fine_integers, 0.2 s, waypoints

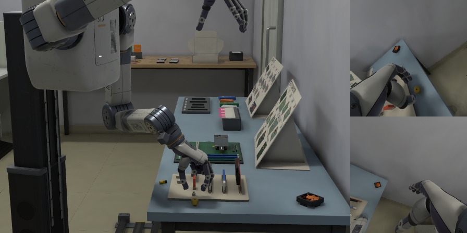R 451 17 1336, 0 0 -100, 100 0 0, 96, tips 15 -12 123, 21 106 124, 4 106 125, -13 107 122, -28 104 102. L 367 70 864, 0 1 -100, -97 -23 0, 36, tips 15 -21 124, 24 -72 125, 6 -72 125, -10 -40 66, -21 -39 60. Base. Camera 749 -1410 1431, -28 93 -23, 96 29 0
45073,1691,133622,22211,22209,6,9600,1494,-1202,12307,2111,10563,12425,394,10632,12533,-1255,10667,12163,-2813,10435,10223,36726,7003,86436,-24561,19510,121,3605,1481,-2112,12405,2386,-7209,12549,626,-7225,12519,-1012,-3986,6610,-2148,-3935,5986,0,0,0

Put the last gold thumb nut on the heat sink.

45068,1727,133661,22212,22214,0,9600,1492,-1200,12307,2112,10562,12425,393,10631,12533,-1256,10666,12164,-2813,10435,10223,36811,7084,86266,-24584,19529,71,3627,1491,-2095,12407,2382,-7271,12558,622,-7268,12521,-1016,-3978,6606,-2092,-3942,5904,-5,32,-1
